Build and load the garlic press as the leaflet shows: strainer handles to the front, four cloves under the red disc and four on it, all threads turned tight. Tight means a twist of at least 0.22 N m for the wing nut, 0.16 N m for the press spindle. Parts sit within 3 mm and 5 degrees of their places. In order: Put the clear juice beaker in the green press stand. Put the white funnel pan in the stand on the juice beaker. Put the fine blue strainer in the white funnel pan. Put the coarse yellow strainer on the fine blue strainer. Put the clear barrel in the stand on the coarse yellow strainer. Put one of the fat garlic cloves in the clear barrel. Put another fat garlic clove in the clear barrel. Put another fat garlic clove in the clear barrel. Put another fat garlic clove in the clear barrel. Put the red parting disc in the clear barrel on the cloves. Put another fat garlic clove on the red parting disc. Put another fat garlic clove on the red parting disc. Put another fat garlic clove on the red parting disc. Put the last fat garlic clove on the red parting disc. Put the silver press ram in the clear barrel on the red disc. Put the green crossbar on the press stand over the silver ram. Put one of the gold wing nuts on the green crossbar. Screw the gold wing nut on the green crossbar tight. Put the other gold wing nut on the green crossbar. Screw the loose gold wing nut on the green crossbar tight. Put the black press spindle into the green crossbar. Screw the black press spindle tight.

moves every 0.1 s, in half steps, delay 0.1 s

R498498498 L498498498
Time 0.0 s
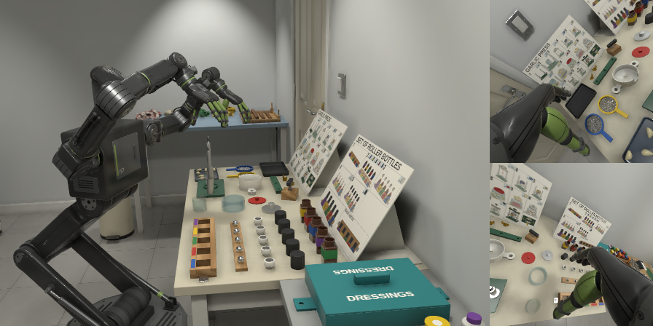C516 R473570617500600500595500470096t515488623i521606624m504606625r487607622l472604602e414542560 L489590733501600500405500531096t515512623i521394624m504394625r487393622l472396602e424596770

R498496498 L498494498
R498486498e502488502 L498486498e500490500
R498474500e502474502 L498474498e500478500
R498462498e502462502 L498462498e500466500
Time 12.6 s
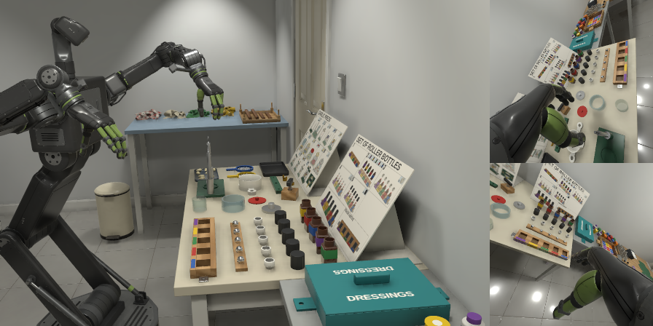C516 R409572532500600501598500483096t515488623i521606624m504606625r487607622l472604602e319556521 L471567649499600499427500569066t515494624i524413625m506412625r490460566l479461559e423518735

L503488547493482505500e475484529
L504484555491478507500e472488536
L502484563489474508500e469494544
L500484569487472508500e462496549
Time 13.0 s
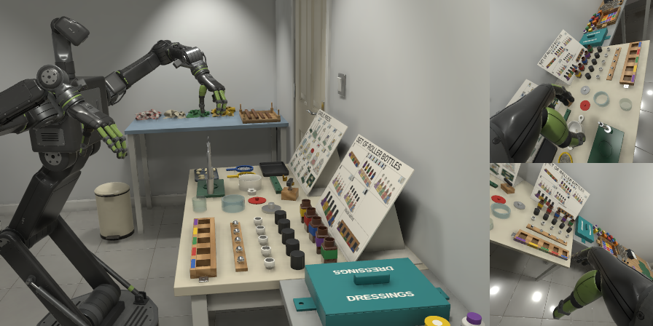C516 R409572532500600501598500483096t515488623i521606624m504606625r487607622l472604602e319556521 L472565659496600492418501557066t515494624i524413625m506412625r490460566l479461559e418515742

L497484574484470510500e457498554
L492484578480468513500e453502558
L488486577476464514500e447506559
L482490576473464516500e442514560
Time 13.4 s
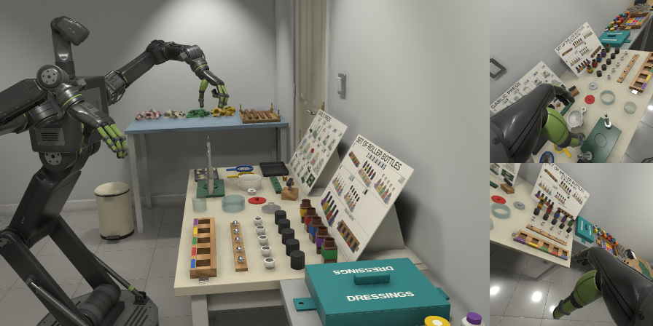C516 R409572532500600501598500483096t515488623i521606624m504606625r487607622l472604602e319556521 L471562674491597476407500537066t515494624i524413625m506412625r490460566l479461559e408515754

L475492573469464519500e440524562
L469494568462462523500e438534561
L467498560458464524500e436544559
L462500547454466525500e439556555
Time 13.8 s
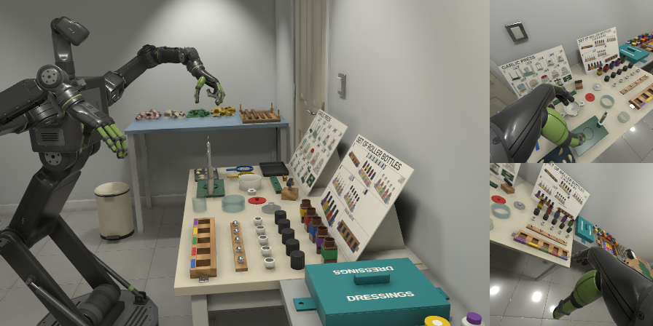C516 R409572532500600501598500483096t515488623i521606624m504606625r487607622l472604602e319556521 L465561688488585449401492510066t515494624i524413625m506412625r490460566l479461559e395521768

L457502532449468529500e442566550
L453504519445472532500e447580542
L453504503442478534500e454592535
L453500489442484536500e466594523
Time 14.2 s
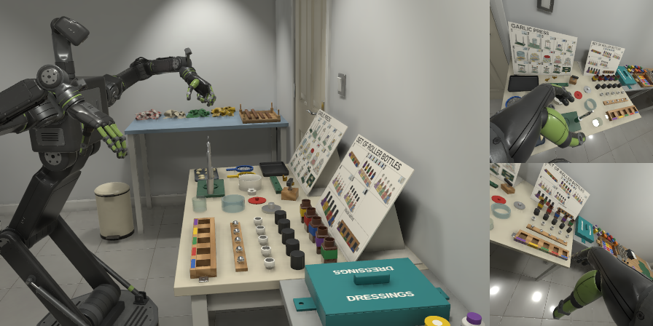C516 R409572533500600500598500483096t515488623i521606624m504606625r487607622l472604602e319556521 L455560692487555417404471495066t515494624i524413625m506412625r490460566l479461559e382535779

L457496479442490534500e473602516
Re500500502 L465492474449498527500e490604502
L480492475461504516500e505594493
L491488476473508506500e519582485
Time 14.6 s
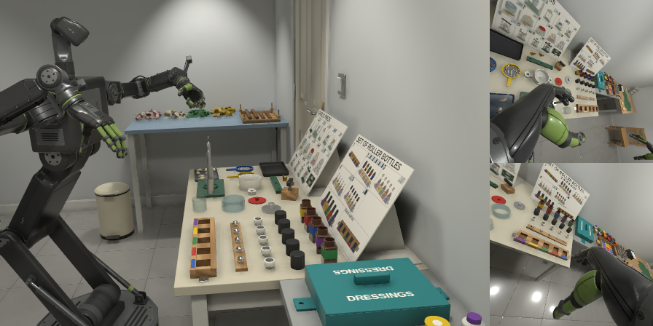C516 R409572533500600500598500483096t515488623i521606624m504606625r487607622l472604602e319556521 L447558687484515402413451507066t515494624i524413625m506412625r490460566l479461559e376557783

L505494483486510496500e528572478
L516498486498512488500e538560474
L522500485505512481500e545548470
L527502482510514477500
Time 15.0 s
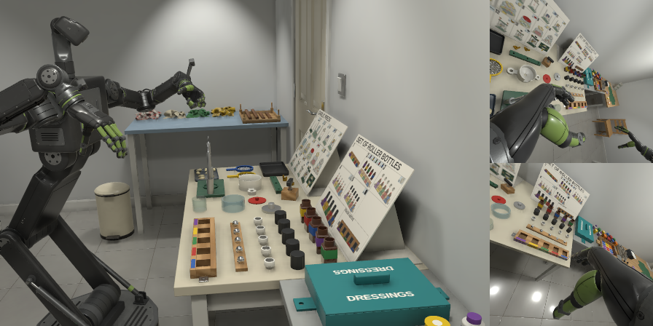C516 R409572533500600500598500483096t515488623i521606624m504606625r487607622l472604602e319556521 L448557682476508403412456518066t515494624i524413625m506412625r490460566l479461559e382573778

L528500476512516476500
L527500470516516476500
L524500463518516476500
L523500455518518476500
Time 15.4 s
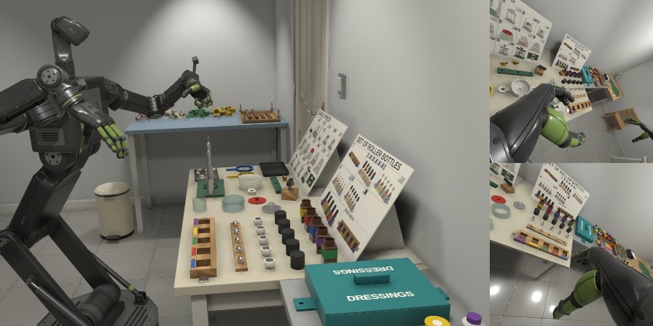C516 R409572533500600500598500482096t515488623i521606624m504606625r487607622l472604602e319556521 L454558677467523408408470525066t515494624i524413625m506412625r490460566l479461559e395580770

L523504445520520477500e568496452
L520508434524520475500e569486448
L517510426526520476500e570482440
L512512419528522474500e569478434
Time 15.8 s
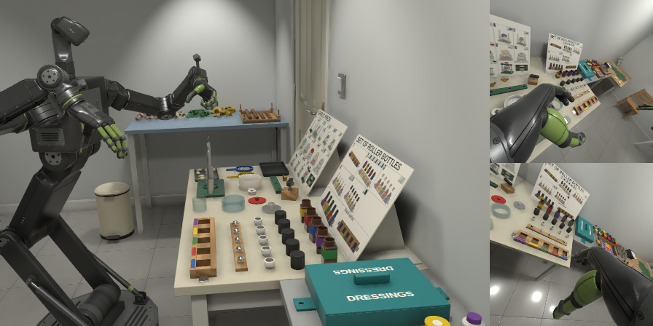C516 R409572533500600500598500483096t515488623i521606624m504606625r487607622l472604602e319556521 L459560664460544419408481536066t515494624i524413625m506412625r490460566l479461559e410579760

L509514414531522472500e568472427
L507514412533522473500e562466425
L503514413535522471500e557458422
L500512419535520469500e548454422
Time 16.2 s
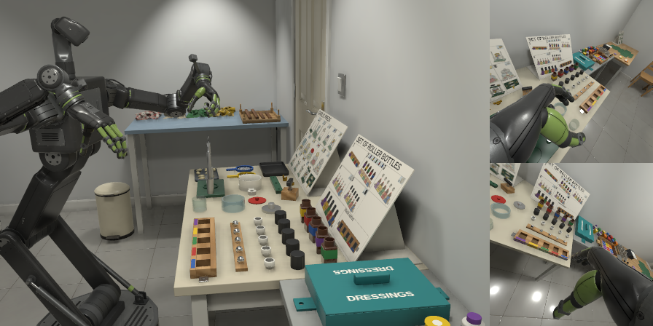C516 R409572532500600500598500483096t515488623i521606624m504606625r487607622l472604602e319556521 L462564646459569440413489548066t515494624i524413625m506412625r490460566l479461559e425573744

L499510427535518469500e539454427
L500508437535516469500e533450428
L498504447533514469500e526448433
L499500453531512470500e520448438
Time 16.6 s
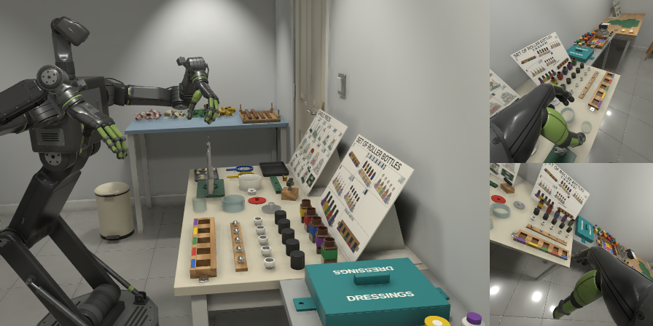C516 R409572532500600500598500482096t515488623i521606624m504606625r487607622l472604602e319556521 L463568631471590467418495557066t515494624i524413625m506412625r490460566l479461559e434563727

L500498462529510472500
L501496468524508473500
L502496476522508477500
L501494482519506481500
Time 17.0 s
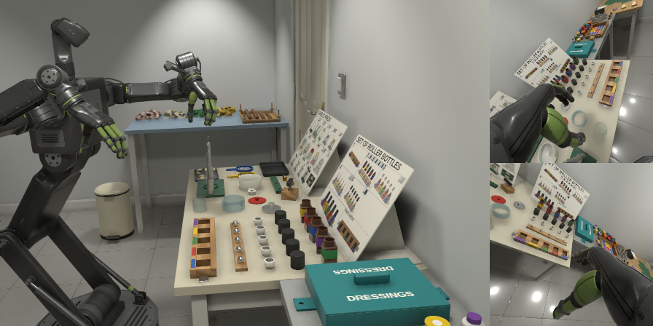C516 R409572532500600500598500482096t515488623i521606624m504606625r487607622l472604602e320557520 L464568623489599488422498562066t515494624i524413625m506412625r490460566l479461559e437553715

L500494486515504484500e502470472
Re498496502 L500494490512502488500
L501496496507502491500
L498502500
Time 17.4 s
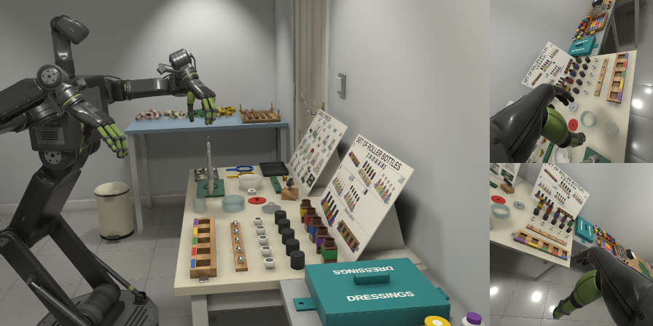C516 R409573532500600500598500483096t515488623i521606624m504606625r487607622l472604602e319555521 L465567620499600499423500564066t515494624i524413625m506412625r490460566l479461559e437547709

hold
hold
hold
L497530504
L497566504e502534510
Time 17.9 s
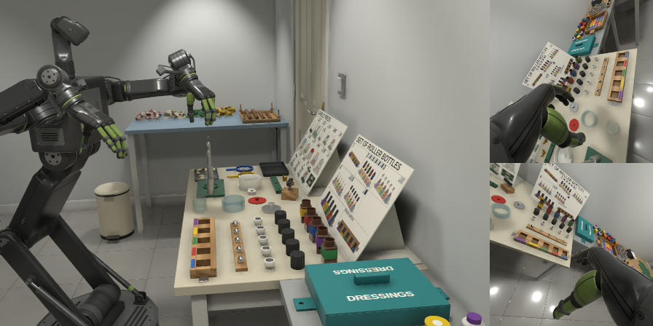C516 R409572532500600500598500483096t515488623i521606624m504606625r487607622l472604602e319556521 L465567620500600500424500564066t515494624i524413625m506412625r490460566l479461559e437547708

L497602504e500548516
L497622504500500500500
L495636505
L495632503
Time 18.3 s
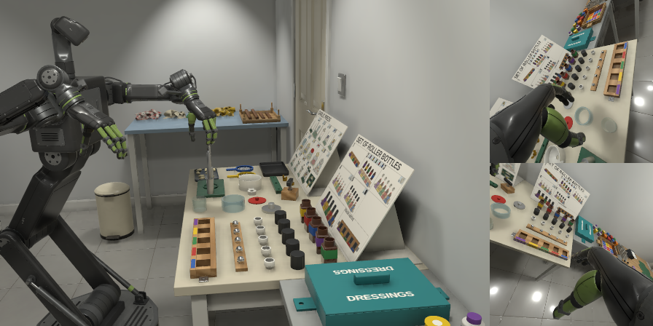C516 R409573532500600501598500483096t515488623i521606624m504606625r487607622l472604602e319556521 L465588620500600500424500564066t515494624i524413625m506412625r490460566l479461559e437558711

L495632503
L495624505
L495598505e488546500
L497568504500500498500
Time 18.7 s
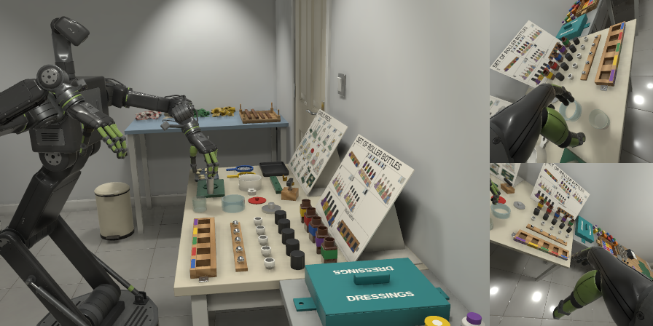C516 R409572532500600500598500483096t515488623i521606624m504606625r487607622l472604602e319556521 L465616620500600500423500564066t515494624i524413625m506412625r490460566l479461559e434574713

L500532502
L498508502
hold
hold
